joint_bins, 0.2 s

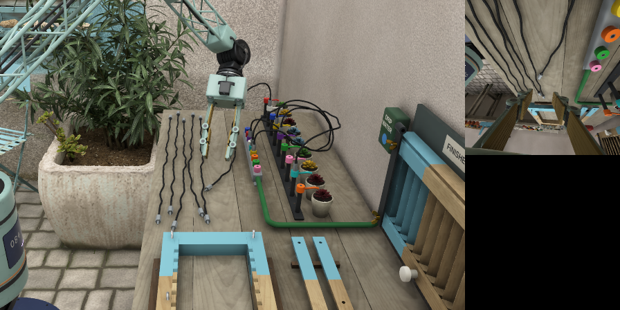R joints -24 43 93 -35 78 -34, 734 113 117, -16 -69 -71, 97 -23 0, 56. Torso joints 38. Base. Camera 659 -1164 756, 9 89 -45, 100 -7 5

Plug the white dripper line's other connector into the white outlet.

133 131 125 138 131 136 81 128 128 128 128
